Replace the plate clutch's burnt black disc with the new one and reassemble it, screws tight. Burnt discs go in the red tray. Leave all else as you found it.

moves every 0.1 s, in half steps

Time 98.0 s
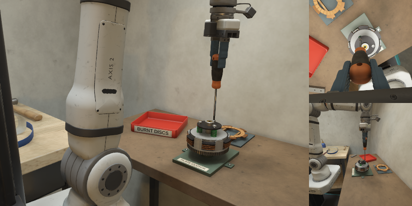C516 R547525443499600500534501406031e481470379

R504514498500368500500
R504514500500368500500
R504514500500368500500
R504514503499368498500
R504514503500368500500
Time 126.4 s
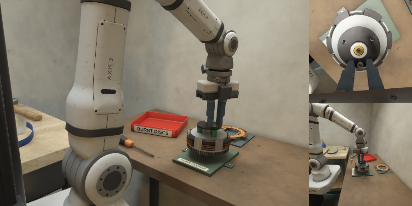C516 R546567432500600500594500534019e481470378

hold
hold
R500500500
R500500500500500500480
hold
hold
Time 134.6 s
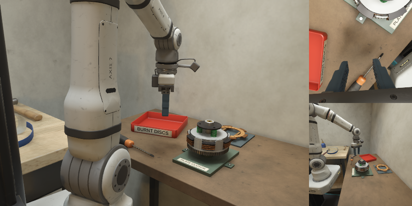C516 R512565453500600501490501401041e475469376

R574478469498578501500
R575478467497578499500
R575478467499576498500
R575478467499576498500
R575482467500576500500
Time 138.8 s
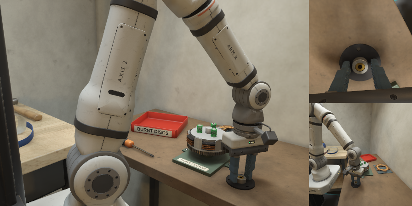C516 R559595405499600500406500467039e497472380

hold
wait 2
R500484500
R501466502500500500488
R498442505
R497426511
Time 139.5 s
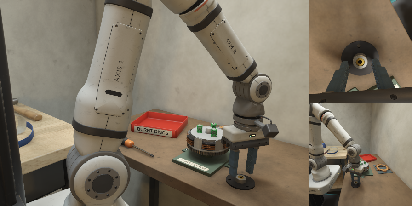C516 R559589406499600500406500467037e493471379

R490410524
R481404537
R474406553
R469414562
R464432573
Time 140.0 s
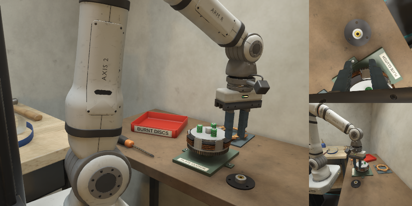C516 R555568414500600500406500467028e481469375

R458454586
R455484590
R457508584
R471534561
R483550536
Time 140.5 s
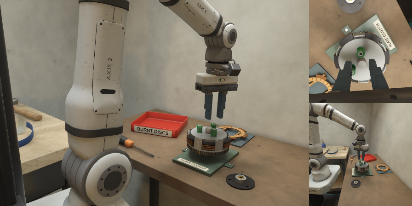C516 R545563435500600500406500467028e481470378

R493552513
R497542504
R499534498
R499530498
R500518500
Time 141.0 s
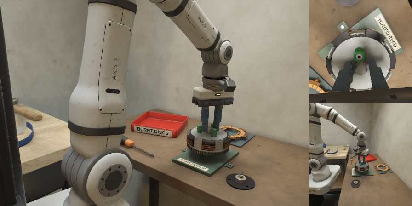C516 R544574437500600500406500467028e485470382

hold
hold
R500500500500500500471
hold
hold
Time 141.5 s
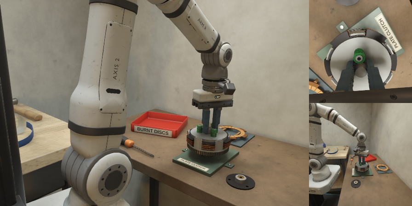C516 R544575437500600500406500467020e485470382

hold
R500498500
R500496500
R500494500
R500492500
R500492500
hold
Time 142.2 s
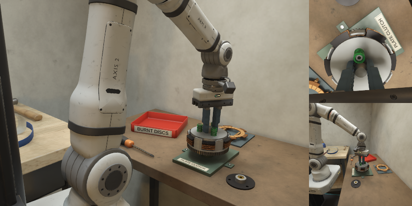C516 R544574437500600500406500467020e485470382

hold
hold
R500498500500496500500
R500498500500494500500
R500498500500502500500
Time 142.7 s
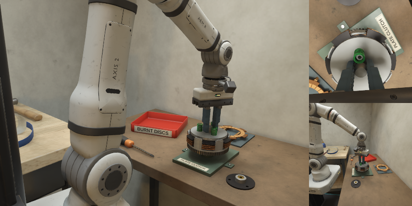C516 R544573437500600500406500465020e485470382

R500498500500510500500
R500498500500502500500
R499498498500492500500
R499500498500498500500
R500500500500508500500
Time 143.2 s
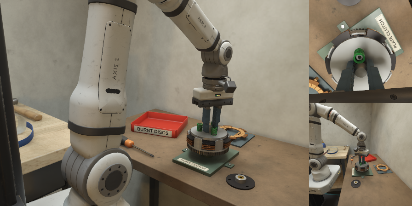C516 R544573437500600500406500466020e484470381

R500498500500506500500
R500498500500498500500
hold
hold
hold
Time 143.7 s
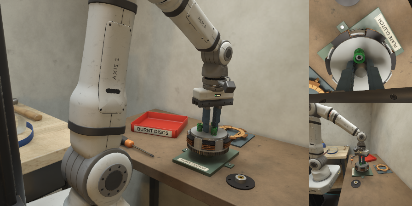C516 R544573437500600500406500467020e485470382

R500488500
R500476500
R500468500
R500466500
R500464500
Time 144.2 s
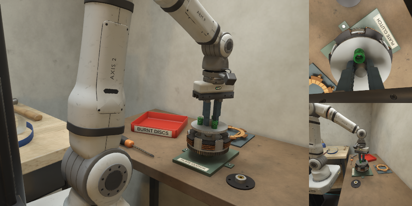C516 R544567437500600500406500467020e483470380

R504462500
R516458496
R534456491
R559464482
R581480477
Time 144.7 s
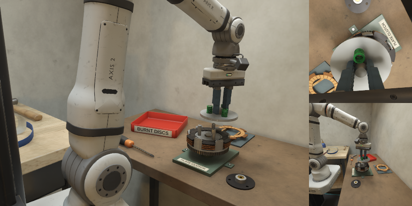C516 R550558435500600500406500467020e483470379

R597500473
R600514471
R590530473
R576544477
R563564482
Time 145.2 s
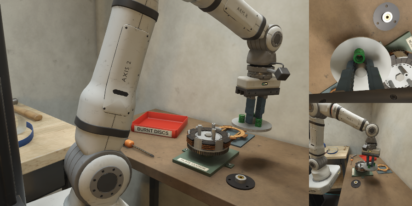C516 R574564428499600500406499467020e497473385

R552580486
R539592488
R529592491
R519582492
R511568494
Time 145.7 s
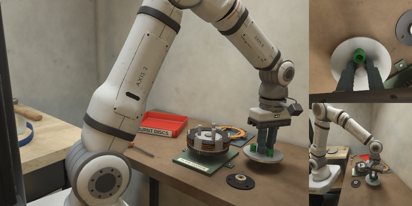C516 R582586426499600500406499467020e511479390

R504552498
R502538499
R500524500
R500516500
R500508500
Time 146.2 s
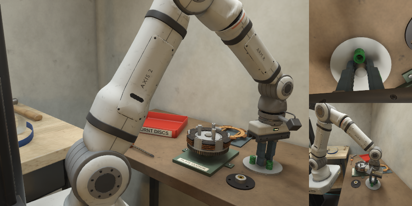C516 R583594426499600500406500467020e516481392

R500504500500500500510
R500502500500500500508
hold
hold
hold
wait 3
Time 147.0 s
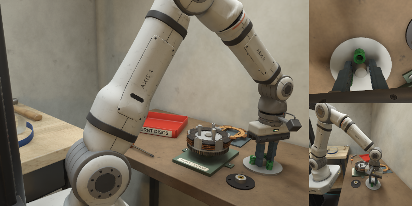C516 R583595426499600500406499467028e516481392

R500484500
R498466501
R496446502500496500500
R491436505500492500507
R479424516500480500500
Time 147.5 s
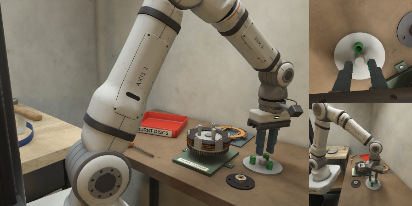C516 R582585426499600500406500465028e511479390

R460420526500466500500
R446426535500452500500
R438436540500446500500
R435444544500442500500
R431450546500440500500
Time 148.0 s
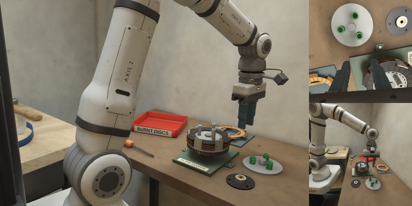C516 R568567436500600500431500428035e498474387

R430458547501438502500
R428466548501438502500
R427476550501436502500
R427486550500436500500
R433508545500442500500
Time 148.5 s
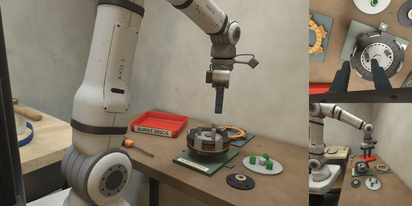C516 R550560448500600499479500402035e489471386

R445526536501452502500
R466536521501470502500
R485532510501486502500
R496520502
R500508500
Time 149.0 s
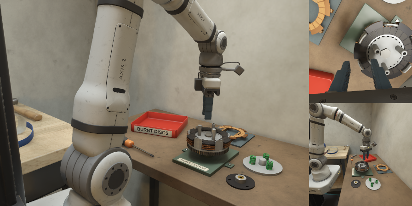C516 R544567452500600500498500400035e488472388

hold
hold
hold
R500516500
R499532498
R499544498
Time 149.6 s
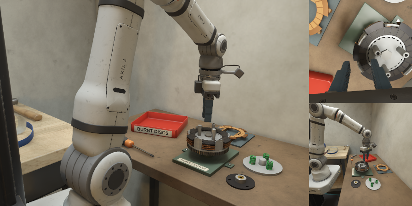C516 R544570452499600500497500400035e489472389

R500542500
R500534500
R500524500
hold
R500504500
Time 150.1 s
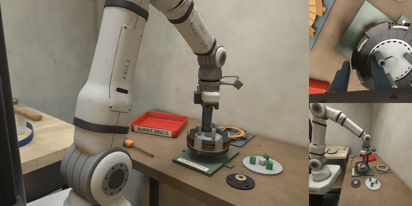C516 R544578452499600500497500400035e491473392

R500500500
R500500500502500499465
hold
R499500498500500500500
R500500500
hold
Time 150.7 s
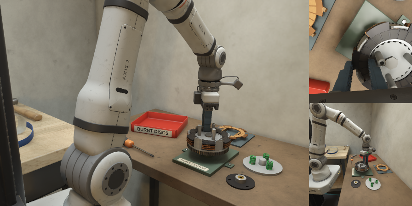C516 R544578452500600500497500400026e491473391

hold
R500498500
R500496500
R500494500
R500492500
hold
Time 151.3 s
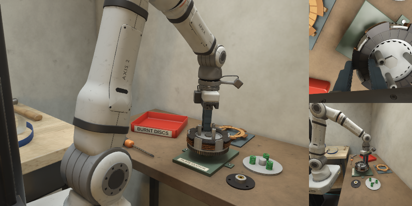C516 R544577452499600500497500400026e491473391

hold
hold
R500486500
R500472500
R500460500
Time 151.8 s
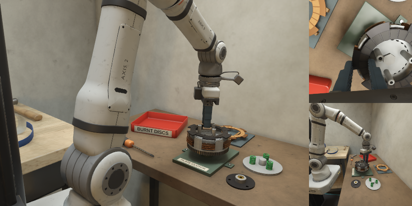C516 R544573452500600500497500400026e490472390

R498458501
R496454505
R491450516
R477454542
R464462569
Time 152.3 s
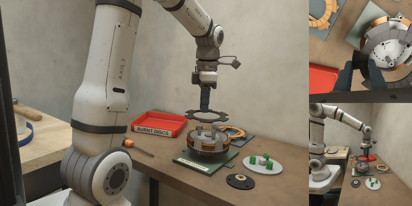C516 R541562457500600500497500400026e487472388

R452480589
R449494595
R445502597
R445504597
R445504597
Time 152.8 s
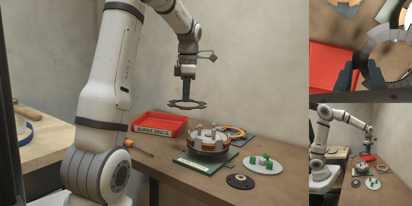C516 R529560479500600500497500400026e488475400

R445504597
R445504597
R447504596
R448506598
R448512594
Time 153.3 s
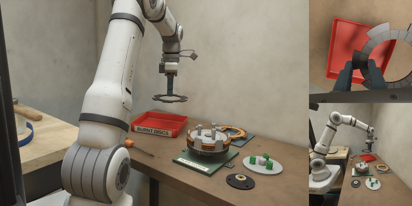C516 R515562506500600500497500400026e488482418

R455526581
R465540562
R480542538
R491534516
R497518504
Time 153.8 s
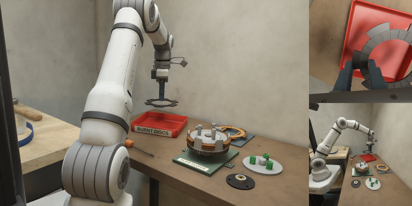C516 R509570517500600500497500400026e487489429

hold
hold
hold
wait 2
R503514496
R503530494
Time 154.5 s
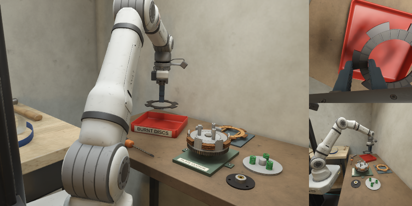C516 R509572517500600500497500400026e487490430

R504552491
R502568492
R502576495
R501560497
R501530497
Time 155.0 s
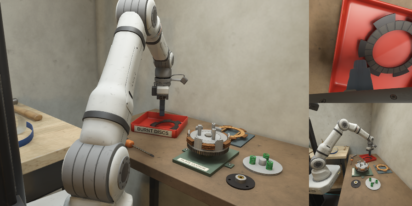C516 R509587516500600500497500400000e488492433

hold
hold
R500500500
R500500500500500500536
hold
hold
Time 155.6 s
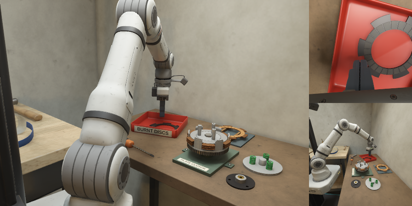C516 R510588516500600500497500400004e488492433

hold
hold
hold
hold
hold
hold
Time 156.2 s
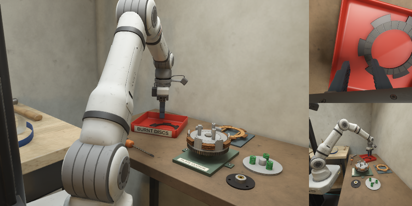C516 R510588516500600500497500400036e488492433

R503506496
R506512490500502500500
R511518487
R511518487500502500500
R507522492
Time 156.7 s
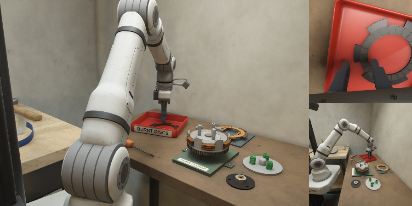C516 R511591513499600500496500400036e489492433

R503522496500502500500
R502522499
R501518497
R499512498
R500504500
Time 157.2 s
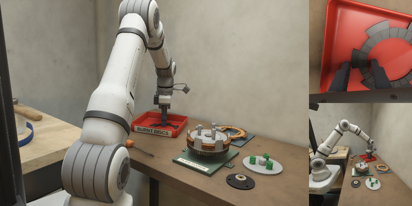C516 R512596513500600500495500400036e490493434

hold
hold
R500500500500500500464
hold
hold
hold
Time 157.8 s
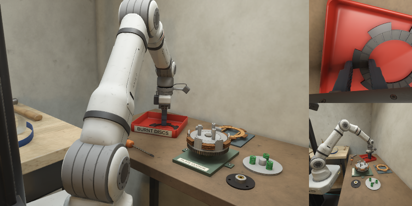C516 R512596513500600500495500400027e490494434

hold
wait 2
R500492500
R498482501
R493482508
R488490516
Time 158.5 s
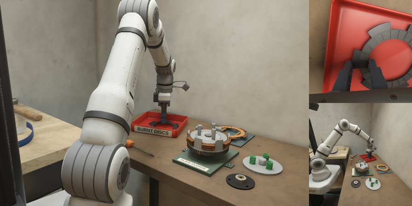C516 R511593513500600500495500400028e490493433

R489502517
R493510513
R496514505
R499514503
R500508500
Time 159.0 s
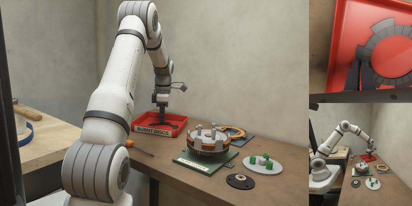C516 R510595516500600500495500400003e489495436

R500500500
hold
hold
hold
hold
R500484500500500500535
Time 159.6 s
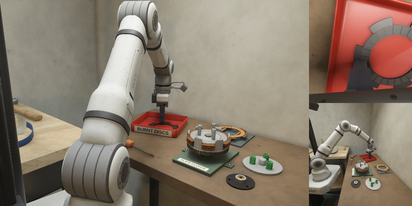C516 R510595516500600500495500400000e489495436

R500466500
R502448499
R508440498500498500536
R528436489500488500500
R555438480500478500500
